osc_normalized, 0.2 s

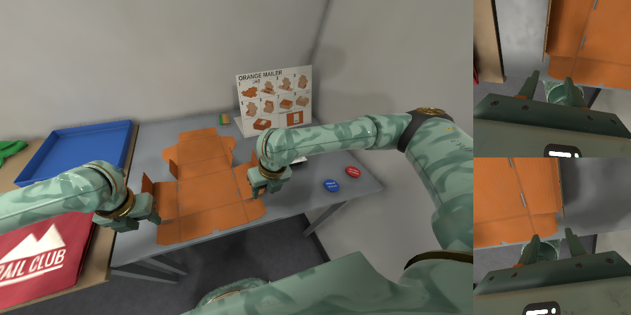R 363 -170 96, 1 1 -100, 6 -100 -1, 50. L 362 182 95, 1 -3 -100, -6 -100 3, 50. Base. Head -16 49. Camera 149 -21 549, 63 -18 -76, -27 -96 0

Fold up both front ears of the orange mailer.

[-0.088, 0.043, -0.116, 0.050, 0.005, 0.027, 0.10, -0.087, -0.046, -0.111, -0.049, -0.002, -0.036, 0.09, 0.000, 0.000, 0.000, 0.000, 0.000]
